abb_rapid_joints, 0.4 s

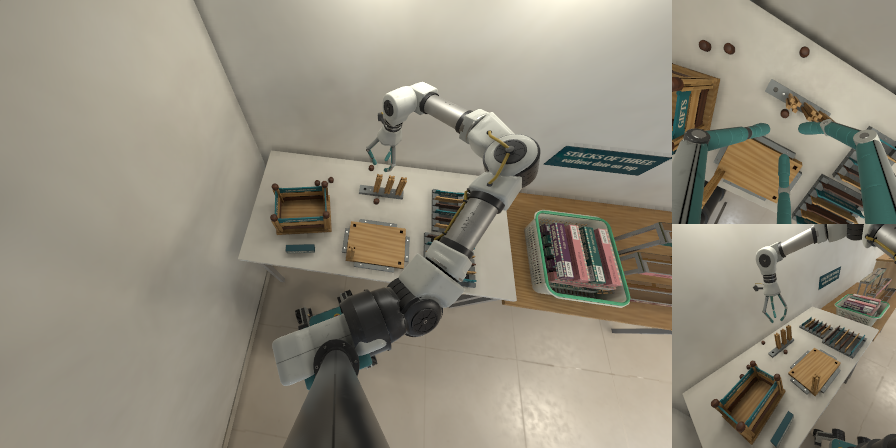R joints -47 127 30 80 -61 73 -52, 553 -410 280, -1 0 -100, -47 -88 0, 43, tips 0 -27 199, 24 14 199, -24 14 199. Torso joints 453. Base. Camera 34 -30 1134, 36 -13 -92, -34 -94 0
MoveAbsJ [-47.4,126.9,29.7,80.3,-61.0,72.9,-52.1], vmax, fine, tool0;
g_MoveTo 42.9;
Set_thumb [0.0,-27.3,198.9];
Set_index [24.4,13.9,199.0];
Set_middle [-24.2,14.2,199.1];
Set_torso [453.0];
Set_base [0.0,0.0,0.0];

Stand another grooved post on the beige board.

MoveAbsJ [-60.9,129.2,28.2,74.4,-59.0,60.4,-56.3], vmax, fine, tool0;
g_MoveTo 43.0;
Set_thumb [0.0,-27.2,198.8];
Set_index [24.2,13.4,198.9];
Set_middle [-24.3,14.3,199.1];
Set_base [0.0,-0.1,0.0];
